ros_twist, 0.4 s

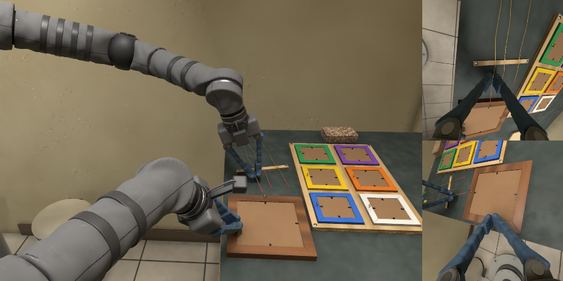R 633 -69 33, 51 39 -76, 24 -92 -32, 0. L 713 121 26, 32 -4 -94, 95 -2 33, 0. Camera 561 -569 538, 5 86 -51, 100 -6 -1

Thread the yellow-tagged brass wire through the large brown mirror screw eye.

right_twist: {linear: {x: 0.000, y: 0.000, z: 0.000}, angular: {x: 0.00, y: 0.00, z: 0.00}}
right_gripper: {position: 0.000}
left_twist: {linear: {x: 0.003, y: -0.029, z: 0.001}, angular: {x: 0.00, y: 0.00, z: 0.00}}
left_gripper: {position: 0.000}
